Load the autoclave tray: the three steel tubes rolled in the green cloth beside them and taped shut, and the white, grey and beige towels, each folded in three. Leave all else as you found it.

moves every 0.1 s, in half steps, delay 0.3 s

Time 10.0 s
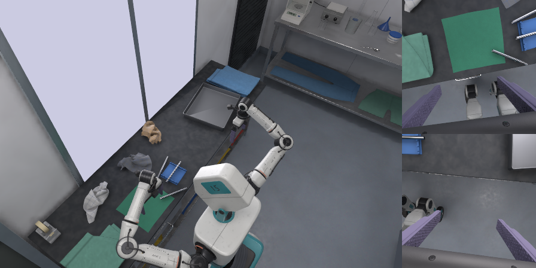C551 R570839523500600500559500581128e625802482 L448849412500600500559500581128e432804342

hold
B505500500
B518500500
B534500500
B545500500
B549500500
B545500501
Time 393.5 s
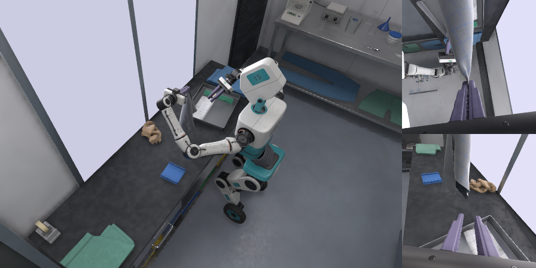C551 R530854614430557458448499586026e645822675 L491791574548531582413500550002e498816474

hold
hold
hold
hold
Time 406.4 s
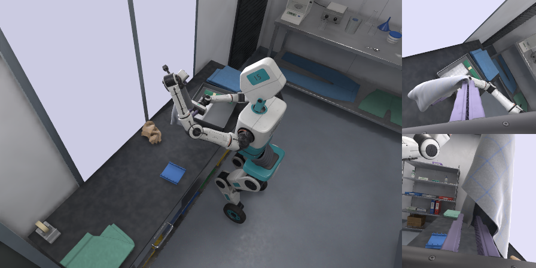C551 R486853566442490419419500558026e596873643 L486778571526567570566435537002e501795494

hold
hold
R500500500500500500493
hold
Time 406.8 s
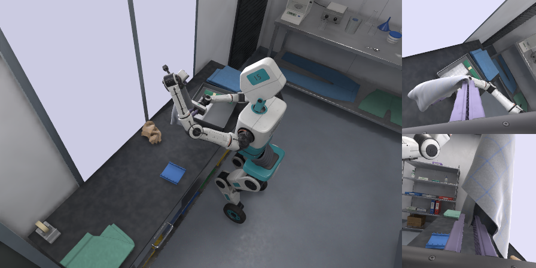C551 R486853566442490419419500558020e596873643 L486778571526567570566435537002e501795494

R500500500500500500496
hold
R500500500500500500497
hold
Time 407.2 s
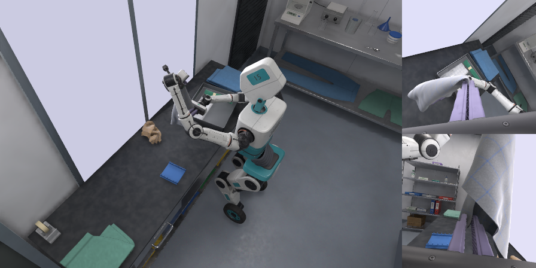C551 R486853566442490419419500558007e596873643 L486778571526567570566435538002e501795494

R500500500500500500506
hold
hold
hold
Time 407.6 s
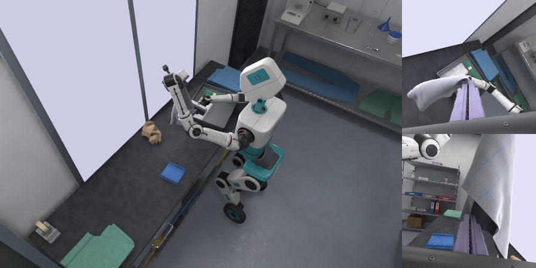C551 R486853566442490419419500558002e596873643 L486778571526567570566435538002e501795494

R500500500500500500495
hold
hold
hold
hold
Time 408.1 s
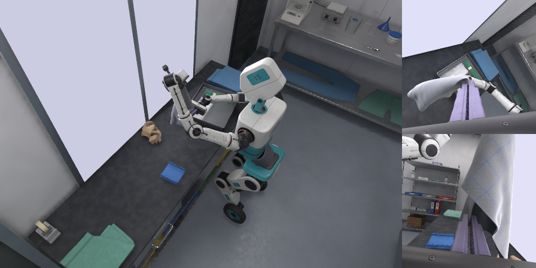C551 R486853566442490419419500558006e596873643 L486778571526567570566435538002e501795494

hold
hold
hold
hold
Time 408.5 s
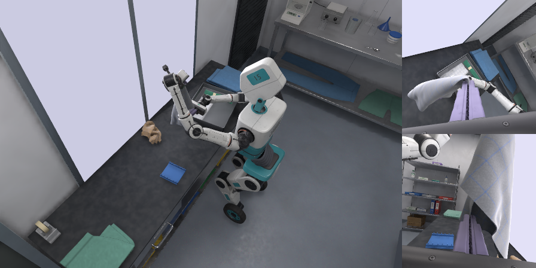C551 R486853566442490419419500558002e596873643 L486778571526567570566435538002e501795494

hold
R509496497502500498500 L497502495502502502500
R519494495505502497500 L493502493503504505500
R530492493505504495500 L492504488503506505500
R534492492505504495500 L492506486503506505500
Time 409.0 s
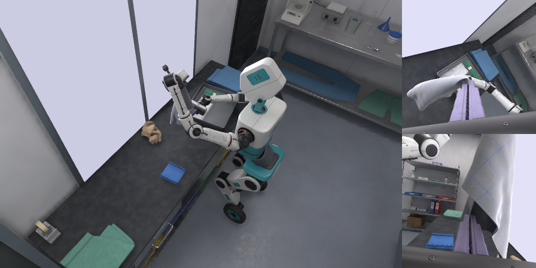C551 R487853566442490419419500558002e596873643 L486778571526567570566435537002e501795494

R534490490507504495500 L490506486503506505500
R536488490509504493500 L489506484505506507500
R536486494510504491500 L489508484505506507500
R533486497510504491500 L489508484505506507500
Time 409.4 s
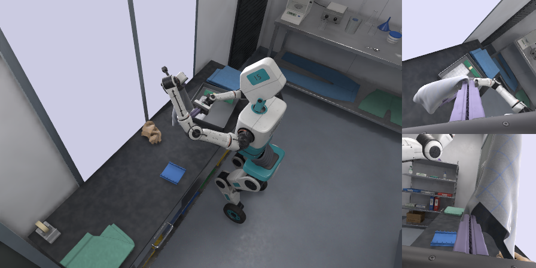C551 R493852564439495421421500561002e600869650 L484780568526566571570437533002e500796493

R528486501509504493500 L487508482505508507500
R523484506509504493500 L485510481505508507500
R520480514512502492500 L483512479505508509500
R517476519512502490500 L482514477507508509500
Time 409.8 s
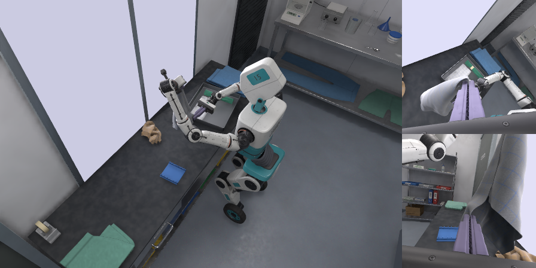C551 R500849563436504423423500564002e602854660 L482781565526565572575440527002e499798490

R518472525512504488500 L480518474506508511500
R520470528512504488500e525392508 L476522472508508514500
R521466530512502488500e530402503 L473524469508510514500
R523462530514502488500e535416500 L471526469508510514500
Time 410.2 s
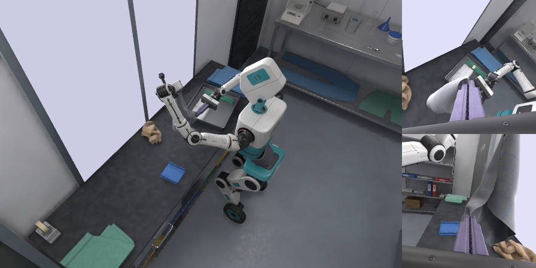C551 R505844566435514425425500566002e605834666 L478784560526563573580444520002e499801488

R523460532515502486500e537426498 L471528469508510515500
R525460531515504486500e539436497 L473532467509510516500
R523456530515504486500e536442492 L475532469509510516500
R522456528515502486500e530448489 L474532473509510516500
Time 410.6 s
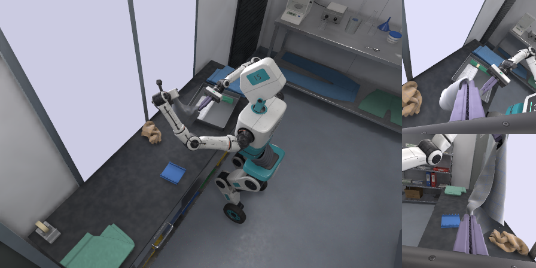C551 R509836573435527429426500567002e611813667 L472790553525562575587452511002e498806483

R518456525513502486500 L477532478508508515500
R514456523513504486500 L481534481508508515500
R511458516512504488500 L486532485508506514500
R509460510512504488500 L490532490506506511500
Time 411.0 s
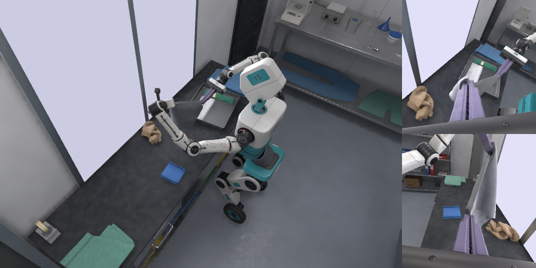C551 R514827580437541434428500569002e619800666 L467797547524559577593462501002e498812477

R505462509512504488500 L495532495506504511500e507522469
R501460508512504488500 L498534500506504513500
R497458508512506488500 L502536502506504513500
R492456511513506486500 L503540507506504511500
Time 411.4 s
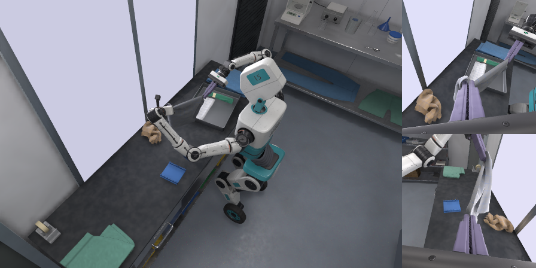C551 R516818583439553441430500571002e622791662 L465804544522557579596471494002e499818472

R490454512511506486500 L507540509506504511500
R489454514510508488500 L508542512506504511500
R487454514510508488500 L510544514506502511500
R487454516510508488500 L510544514505502509500
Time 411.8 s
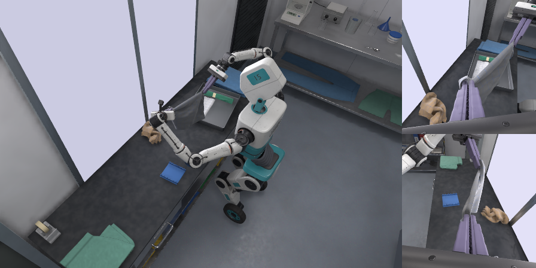C551 R515809585443564448433500574002e619783655 L466812546520555581598481489002e501824465

R485456516510508488500 L510542514505502509500
R487456516510508488500 L509542516505502509500
R487458516510508490500 L508540514505502509500
R487458516510506491500e465490457 L506540511503502509500
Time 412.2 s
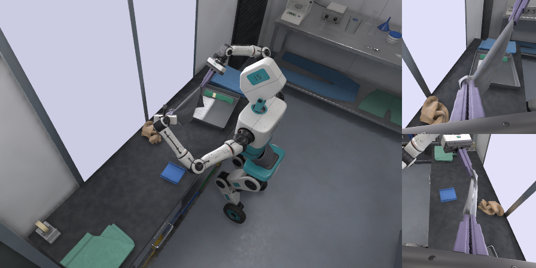C551 R512799588448574457437501578002e613776647 L468821549518552583598489486002e505829458

R489462516507506493500e464498461 L505538509501500508500
R491466517505506493500e470498460 L501536506499498508500
R495468515505506495500 L500532502497498506500
R498470514504504499500 L496528499495498503500
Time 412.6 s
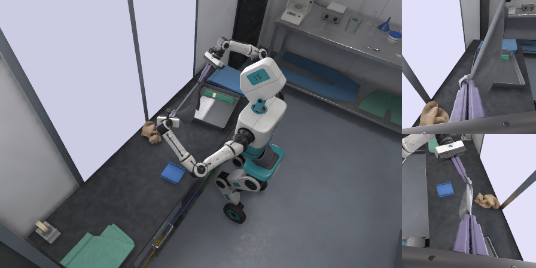C551 R509791590453581465440500580002e605772636 L471828553517549585598496482002e508831453

L498516500498500502500
hold
hold
R498500500500502500500
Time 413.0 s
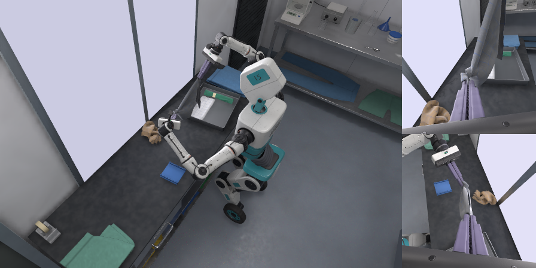C551 R508786592455584469443500582002e599772628 L471833554515550585598499483002e511832450

hold
R500500500
hold
hold
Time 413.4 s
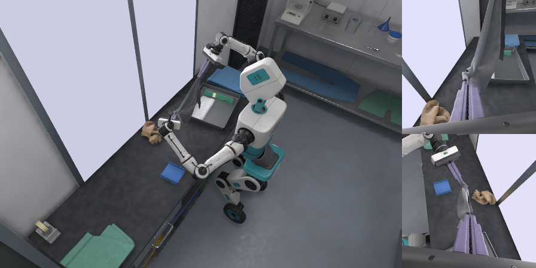C551 R508786593455584469443500582002e599771627 L471833554516550585598500482002e511832450

hold
hold
hold
hold
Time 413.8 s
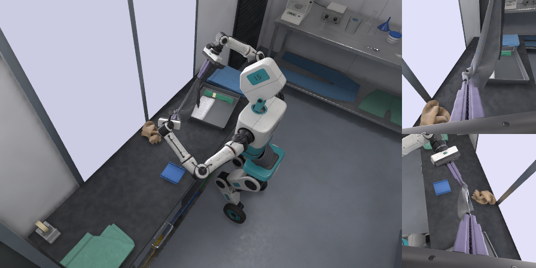C551 R508786593455584469443500582002e599771627 L471833554516550585598500482002e511832450

hold
hold
hold
hold
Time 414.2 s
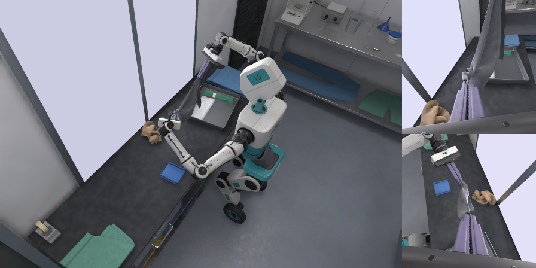C551 R508786593455584469443500582002e599771627 L471833554516550585598500482002e511832450

hold
hold
hold
hold
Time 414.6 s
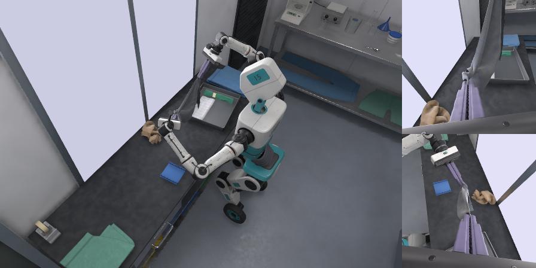C551 R508786593455584469443500582002e599771627 L471833554516550585598499482002e511832450

hold
hold
hold
hold
